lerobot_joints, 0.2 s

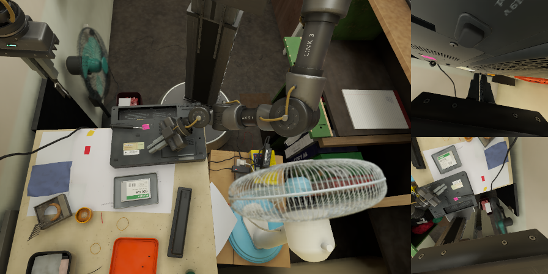R joints 120 32 -122 117 -66 16 -29, 476 -244 1087, 0 -1 -100, 34 -94 0, 10. L joints 51 16 -127 88 39 -36 -116, 480 -30 779, 64 -60 -47, 68 73 0, 5. Torso joints 816. Base. Camera 681 157 1529, -38 -3 -92, -32 94 10
{"right_j1.pos": 120.1, "right_j2.pos": 32.1, "right_j3.pos": -122.1, "right_j4.pos": 117.1, "right_j5.pos": -65.7, "right_j6.pos": 15.8, "right_j7.pos": -28.9, "right_grip.pos": 9, "left_j1.pos": 50.8, "left_j2.pos": 15.5, "left_j3.pos": -126.6, "left_j4.pos": 87.9, "left_j5.pos": 38.6, "left_j6.pos": -35.6, "left_j7.pos": -115.8, "left_grip.pos": 4, "t1.pos": 816.0, "forward.pos": 0.0, "left.pos": 0.0, "turn_left.pos": 0.0}

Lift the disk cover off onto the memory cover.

{"right_j1.pos": 120.1, "right_j2.pos": 32.1, "right_j3.pos": -122.0, "right_j4.pos": 117.0, "right_j5.pos": -65.8, "right_j6.pos": 15.9, "right_j7.pos": -28.8, "right_grip.pos": 0, "left_j1.pos": 50.8, "left_j2.pos": 16.3, "left_j3.pos": -126.1, "left_j4.pos": 87.9, "left_j5.pos": 38.1, "left_j6.pos": -34.8, "left_j7.pos": -115.7, "left_grip.pos": 5, "t1.pos": 815.4, "forward.pos": 0.1, "left.pos": 0.0, "turn_left.pos": 0.0}
